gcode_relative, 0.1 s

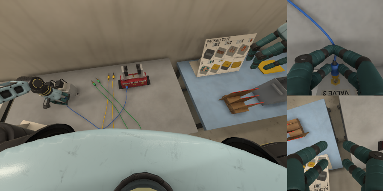R 379 -360 1270, 0 0 -100, 0 100 0, 24, tips 19 -20 131, 19 20 131, -19 20 131, -19 -20 131. L 320 553 902, 0 0 -100, -20 98 1, 0, tips 18 2 131, 19 -7 133, -19 -13 130, -19 12 130. Base. Camera 112 5 1509, 43 3 -90, 7 -100 0

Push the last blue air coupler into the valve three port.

T1 G91 G1 X0.0 Y0.0 Z0.0 A0.0 B0.0 C0.0 S24.4
T2 G91 G1 X2.4 Y0.3 Z-0.2 A0.0 B-0.4 C0.2 S0.0
